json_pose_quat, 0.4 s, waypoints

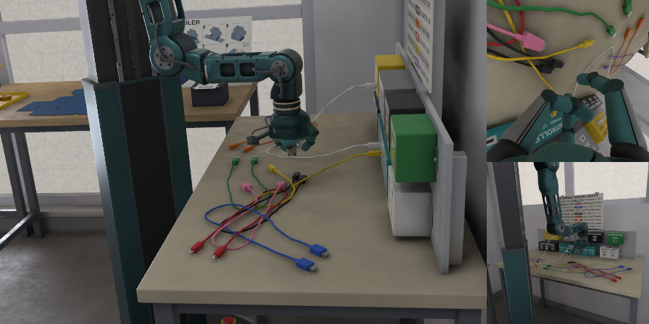R 251 248 79, -48 43 -77, -58 51 64, 37, tips 0 29 107, 22 13 152, -22 13 152. Base. Camera 1424 -544 554, -83 46 -33, 51 86 -7
{"arm": {"position": [0.251, 0.248, 0.079], "rotation": [0.139, 0.388, -0.856, -0.311], "gripper": 0.037, "thumb": [0.000, 0.029, 0.107], "index": [0.022, 0.013, 0.152], "middle": [-0.022, 0.013, 0.152]}, "base": [0.000, 0.000, 0.000]}

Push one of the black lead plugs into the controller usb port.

{"arm": {"position": [0.237, 0.255, 0.049], "rotation": [0.137, 0.380, -0.860, -0.312], "index": [0.022, 0.013, 0.151], "middle": [-0.023, 0.013, 0.152]}}
